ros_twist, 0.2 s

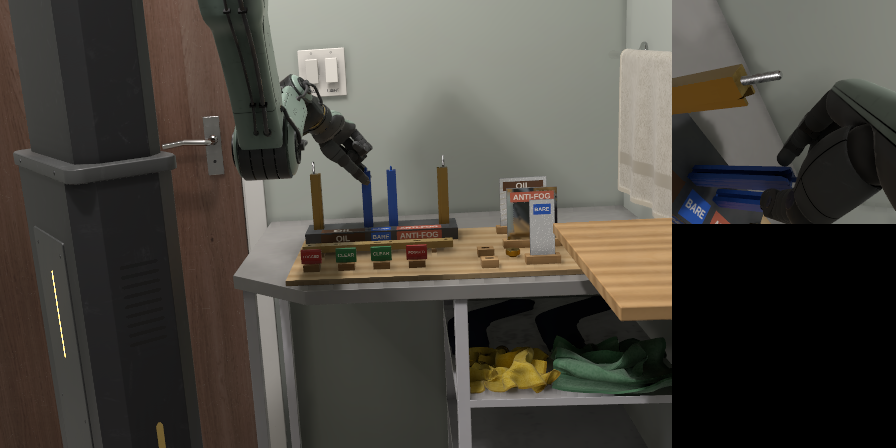R 598 452 156, 49 -37 -79, 65 76 5, 15, tips 20 32 148, 20 81 150, 8 52 89, -13 48 80. Base. Camera -390 -937 444, 53 82 -23, 83 -56 -7

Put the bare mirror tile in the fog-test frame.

twist: {linear: {x: -0.003, y: 0.007, z: 0.009}, angular: {x: 0.00, y: 0.00, z: 0.00}}
gripper: {position: 0.018}
thumb: {thumb_x: 0.002, thumb_y: -0.012, thumb_z: 0.000}
index: {index_x: 0.001, index_y: 0.017, index_z: 0.000}
middle: {middle_x: 0.000, middle_y: 0.000, middle_z: 0.000}
ring: {ring_x: 0.000, ring_y: 0.000, ring_z: 0.000}
cmd_vel: {linear: {x: 0.000, y: 0.000}, angular: {z: 0.00}}
